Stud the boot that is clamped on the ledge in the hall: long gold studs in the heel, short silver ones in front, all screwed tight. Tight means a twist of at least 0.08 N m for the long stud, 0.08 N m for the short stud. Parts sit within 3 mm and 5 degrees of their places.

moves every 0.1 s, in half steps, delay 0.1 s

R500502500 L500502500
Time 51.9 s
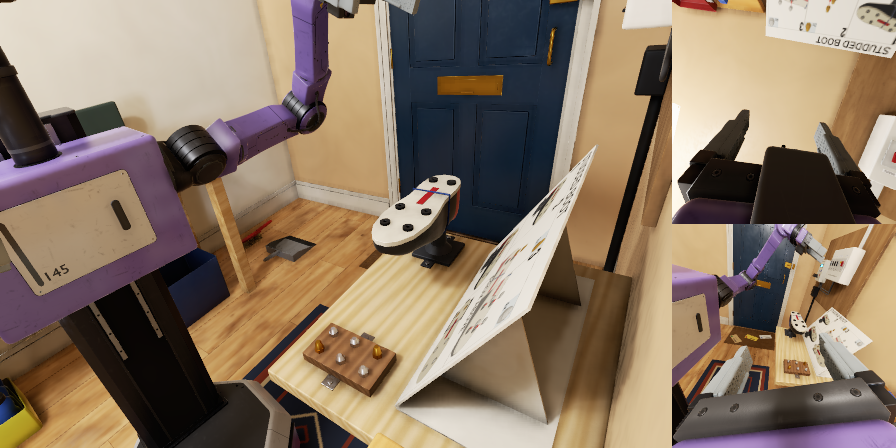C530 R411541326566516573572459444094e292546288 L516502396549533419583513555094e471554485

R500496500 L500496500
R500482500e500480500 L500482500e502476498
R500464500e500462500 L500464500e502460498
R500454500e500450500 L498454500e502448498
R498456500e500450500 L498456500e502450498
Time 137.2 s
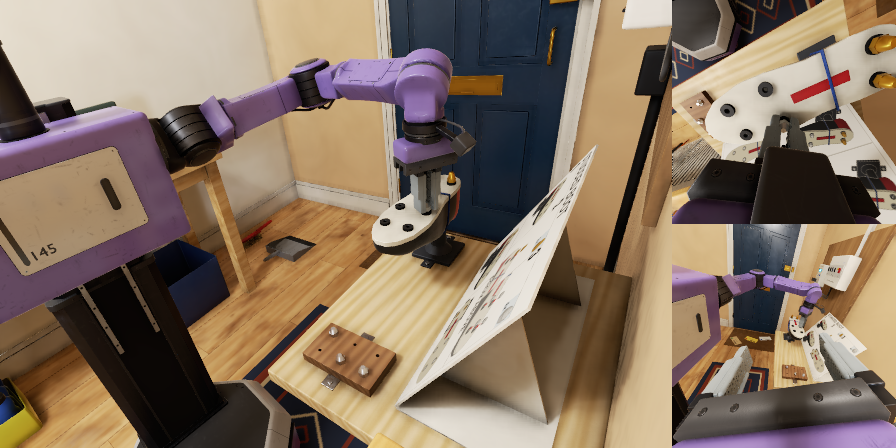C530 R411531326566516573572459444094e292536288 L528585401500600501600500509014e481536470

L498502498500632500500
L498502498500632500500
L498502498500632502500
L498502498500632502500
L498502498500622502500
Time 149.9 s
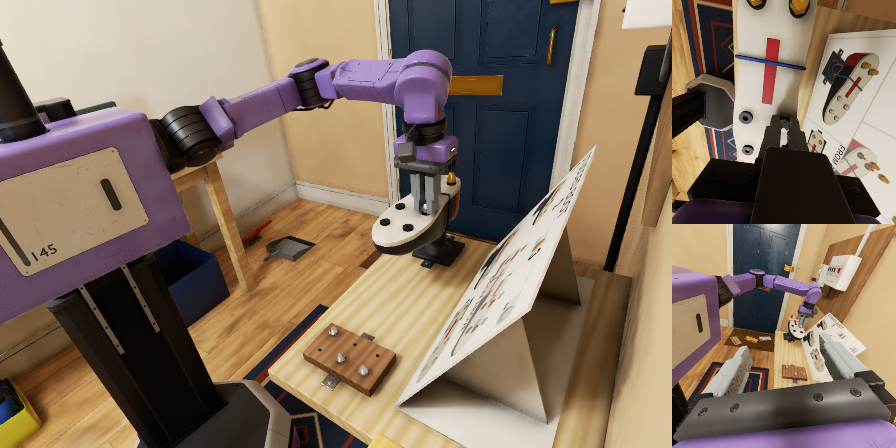C530 R411531326566516573572459444094e292536288 L528585401501600501564500423014e481536470

L498502498500600502500
L498502498500578502500
L498502498500558500500
L498502498500534500500
hold
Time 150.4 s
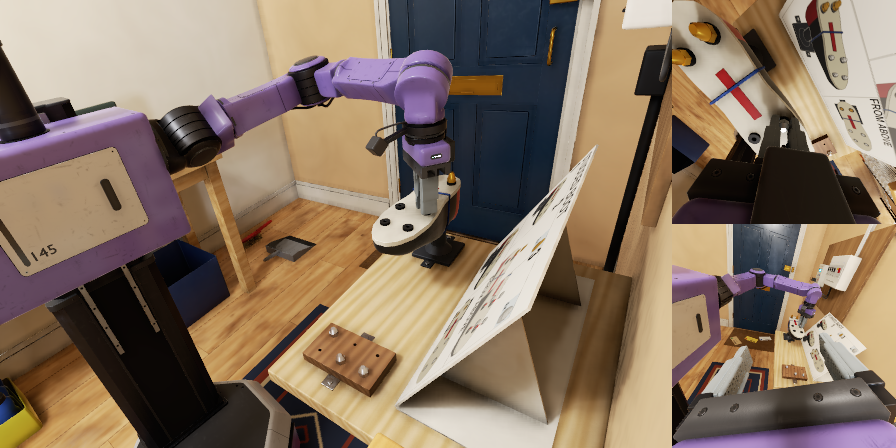C530 R411531326566516573572459444094e292536288 L528586401500600501512500401014e480535470

hold
hold
L500502498500502500512
hold
hold
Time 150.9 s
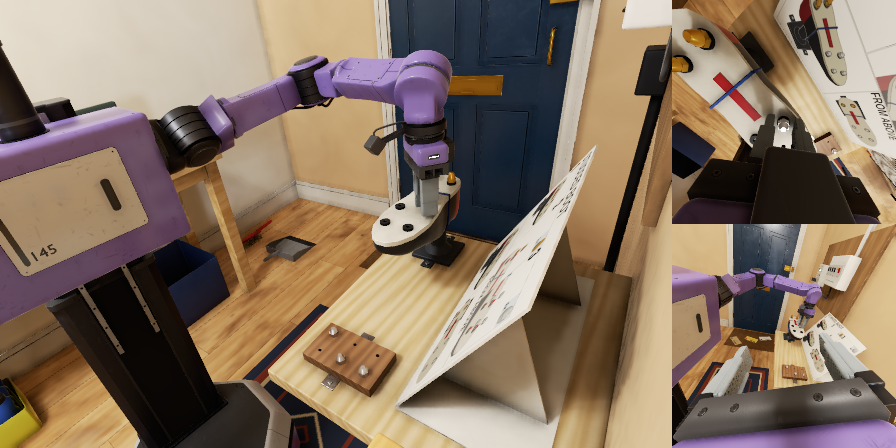C530 R411531326566516573572459444094e292536288 L528585401500600500510500400026e481535469

hold
L498498500
L498474498498498496500
L489448491495496488500
L459444465485494469500
L424458436476490452500
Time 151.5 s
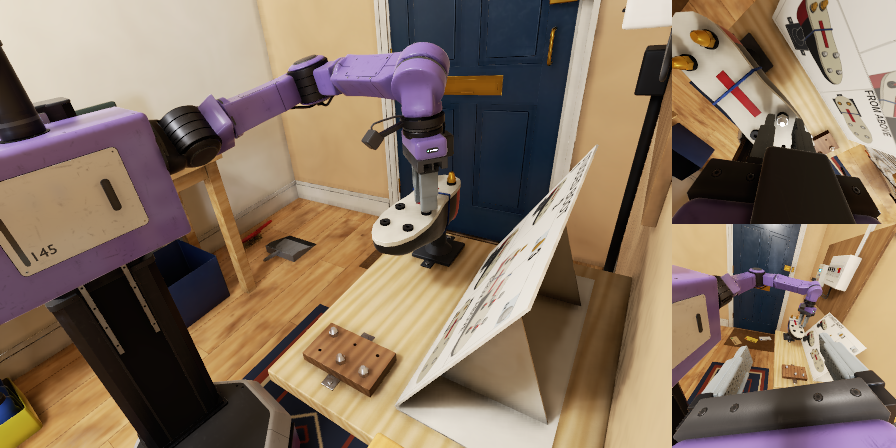C530 R411531326566516573572459444094e292536288 L527580399505600498511498401026e479535472

L399476414465486445500
L386488407458486453500
L378504408462486475500
L374518410470488500500
L379548418484488519500e526462448
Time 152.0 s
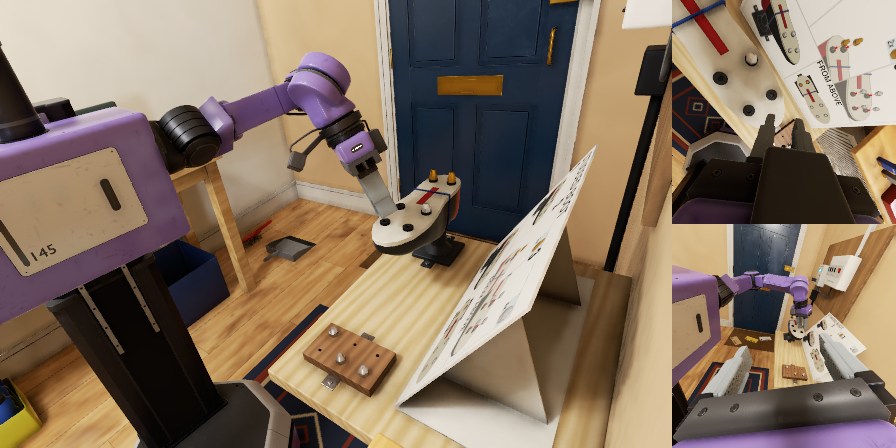C530 R411531326566516573572459444094e292536288 L504575380538589477517468407026e478538475

L388578429495488533500
L408614449514486543500
L433634471530484550500
L459642491538486549500
L478632500536490541500
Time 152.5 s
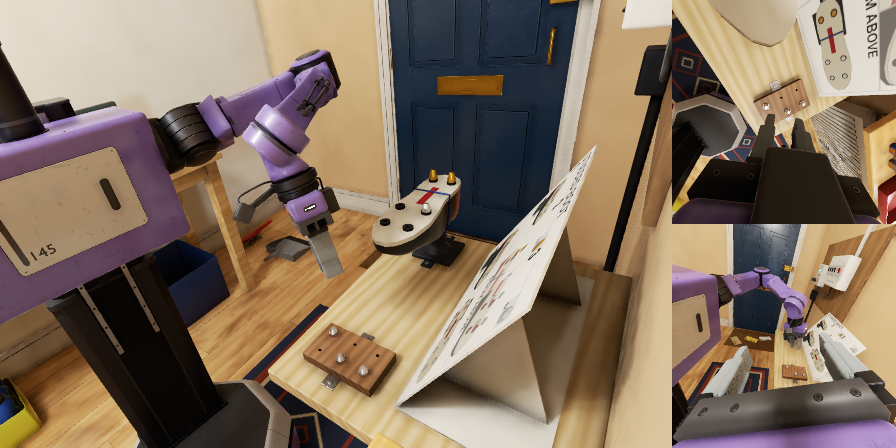C530 R411531326566516573572459444094e292536288 L483596367515598486535482408026e486531455

L490604503524494526500
L496572504
L498538502
hold
hold
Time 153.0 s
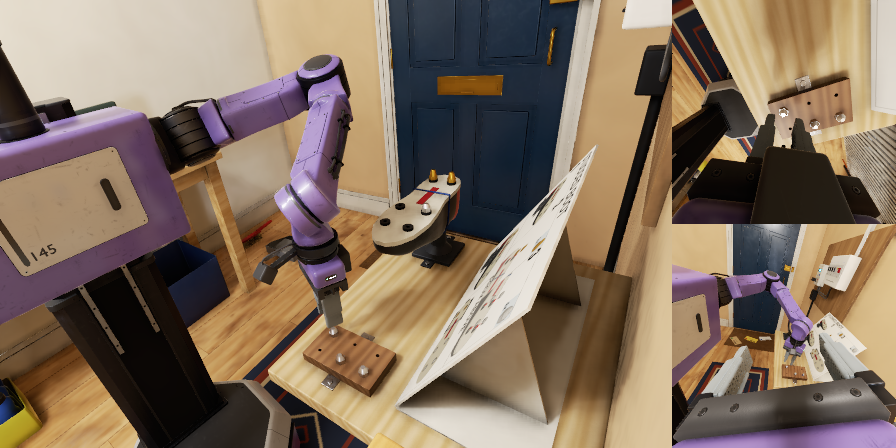C530 R411531326566516573572459444094e292536288 L481614368500600500540500408026e488534447

hold
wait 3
L500520502
L502538502
L502548502
L502544502500502500500
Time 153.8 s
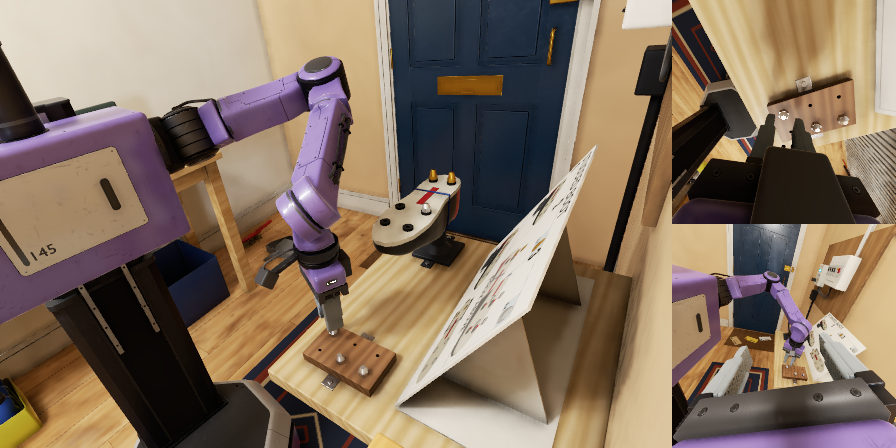C530 R411531326566516573572459444094e292536288 L481618368500600500540500408026e488536446

L498532502
L498520500
L500510500
hold
hold
